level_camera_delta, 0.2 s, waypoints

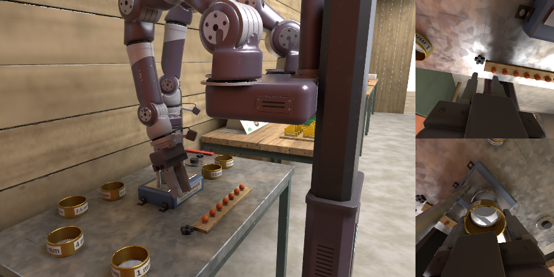R -124 289 984, 1 100 0, -41 0 91, 81. L -78 337 765, 32 93 -19, 51 0 86, 32. Base. Camera 1210, 0 24 97, 100 2 0

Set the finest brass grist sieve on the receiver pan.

R494499503500500500489 L500500500 B500500500
